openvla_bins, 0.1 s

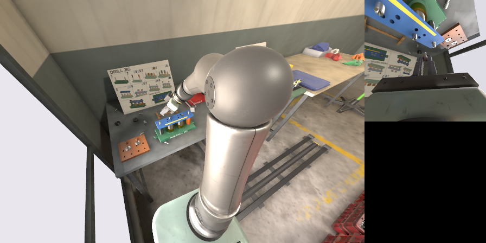R -100 -53 647, -64 44 63, -23 68 -70, 10. Base. Head -22 46. Camera 599, 0 -69 -72

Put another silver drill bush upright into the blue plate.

139 132 131 134 116 139 1 128 128 128 128 128
